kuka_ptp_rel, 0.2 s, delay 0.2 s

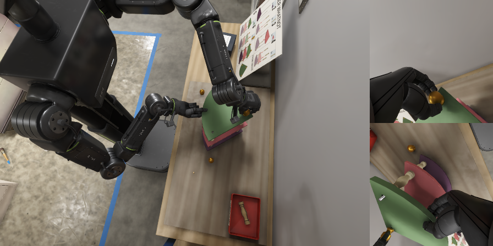R joints 7 15 -49 124 -16 -71 -137, 461 -6 236, 97 25 3, 1 9 -100, 7, tips 13 31 103, 20 50 105, 4 52 105, -9 36 47, -18 35 43. L joints 98 4 -118 73 66 -69 102, 619 0 266, 0 0 -100, -92 -39 0, 20, tips 13 -22 104, 20 -55 105, 5 -54 105, -8 -34 54, -18 -33 48. Torso joints 925. Base. Camera 491 -308 941, -14 32 -94, 98 17 -8

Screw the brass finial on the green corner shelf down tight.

R: GRIP(0.0)
L: PTP_REL {A1 -2.25, A2 3.96, A3 2.60, A4 -2.50, A5 12.96, A6 11.80, A7 -33.87}
L: GRIP(5.4)
L: SET_thumb({thumb_x 1.0, thumb_y -2.6, thumb_z 0.2})
L: SET_index({index_x -0.1, index_y 0.9, index_z 0.8})
L: SET_middle({middle_x 0.0, middle_y 1.1, middle_z 0.6})
L: SET_little({little_x -0.5, little_y 0.8, little_z -1.0})
